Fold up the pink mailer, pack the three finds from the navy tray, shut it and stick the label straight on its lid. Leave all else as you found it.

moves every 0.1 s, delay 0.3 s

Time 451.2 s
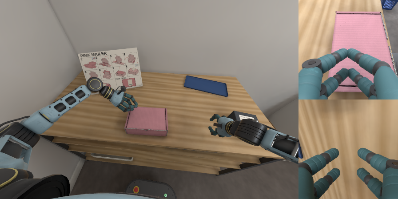C548 R594628321508582557478557421027t519478631i519522631m481522631r481478631e632557232 L483615342574567496494501400000t519505631i519492631m481494632r481506632e398582282 E508548

Lr500495497
Re499505498 Lt500498498i500504497m500505497
hold
Re499508497 Li500504498
Re499511496 Le500497501
Lr500495498
Re498513495
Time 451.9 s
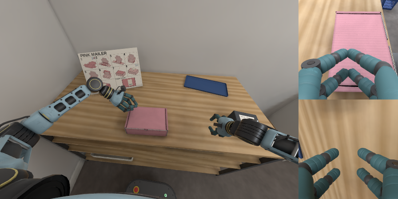C548 R594627321508582557478557421027t519478631i519522631m481522631r481478631e632558231 L483614342574567496494501400000t519505630i519492630m481494631r481506631e398582282 E508548

Re498514494
Re497518493 Lr500496498
Re496519493 Lm500504498
R500500499e495523491
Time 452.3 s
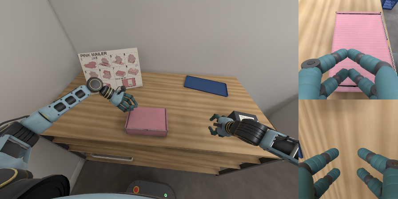C548 R594628321508582556478557421027t519478631i519522631m481522631r481478631e632562230 L483615342574567496494501400000t519505630i519492631m481494631r481506631e397581282 E508548

Re492529491
Re489537487
R500499499e483547484 Li500503498
R501499499e475556482
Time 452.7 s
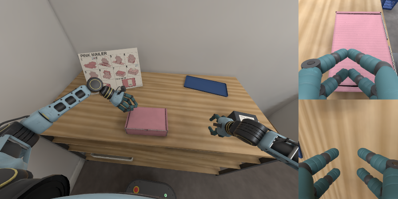C548 R594628321508582557478557421027t519478631i519522631m481522631r481478631e630569227 L483615342574567496494501400000t519505630i519492631m481494631r481506631e398581282 E508548

Re466563483 Lt500498499
Re457565485
Re448565489
Re444559494 Lm500504498
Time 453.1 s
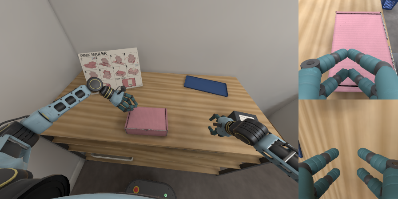C548 R594628321508582557478557421027t519478631i519522631m481522631r481478631e624585222 L483615342574567496494501400000t519505630i519492630m481494631r481506631e397581282 E508548

Re456541498
Lr500497498
hold
hold
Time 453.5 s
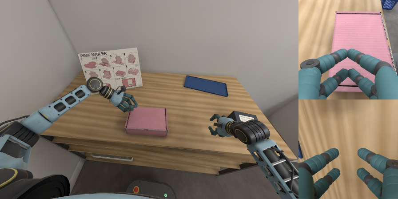C548 R594628321508582557478557421027t519478631i519522631m481522631r481478631e608604219 L483615342574567496494501400000t519505630i519492630m481493631r481506631e398581282 E508548

R500499499
hold
R503500498
R522501493505501498500
R547503486510502495500e513478460
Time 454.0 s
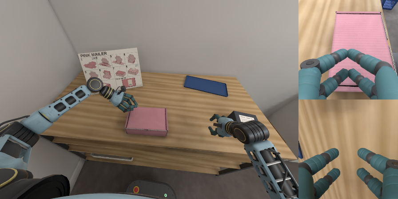C548 R594628321508582557478557421027t519478631i519522631m481522631r481478631e605606219 L483615342574567496494501400000t519505630i519492630m481494630r481507630e398581282 E508548

R566502477515503493500e520461442
R574500472518504492500e518452437
R574496467521503492500e509450437 Lm500503499
R571493464523503491500e494459441
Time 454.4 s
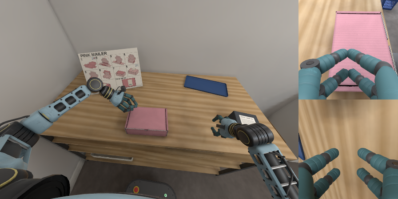C548 R603629319511578561479562425027t519478631i519522631m481522631r481478631e609600208 L483615342575567496494501400000t519505630i519492630m481494630r481507630e398581281 E508548

R569489459525503490500e485465446
R566486456525503490500
R549488464519503492500 Lm500503498
R529493477
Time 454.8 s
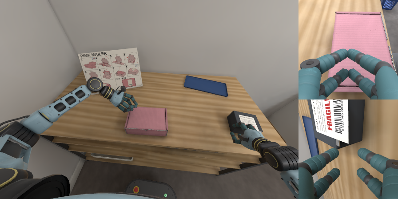C548 R626628310519561577482579442027t519478631i519522631m481522631r481478631e609585189 L483615342574567496494501400000t519505630i519492630m481494631r481507630e397581282 E508548

R511497490505501498500
R503499497
hold
hold
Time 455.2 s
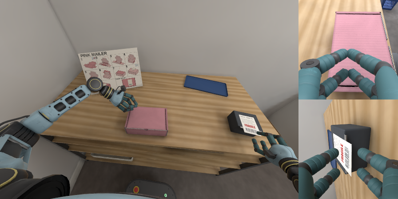C548 R641624300525543587488590458027t519478631i519522631m481522631r481478631e607578182 L483614342574567496494501400000t519505630i519492630m481493630r481507630e398581282 E508548

hold
hold
hold
R500500499500501501500
R500499499501502503500
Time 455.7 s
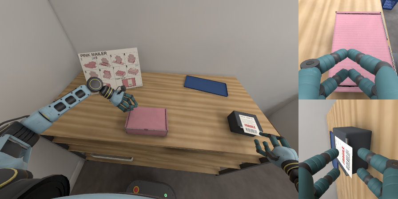C548 R642623299525542587488591459027t519478631i519522631m481522631r481478631e607578181 L483615342574567496494501400000t519505630i519492630m481493630r481507630e398581282 E508548

R501499499502504507500
R502498498504507512500e498502500
R504498498505510517500
R505498498507513522500e496505500
R505498498509516527500e495507500
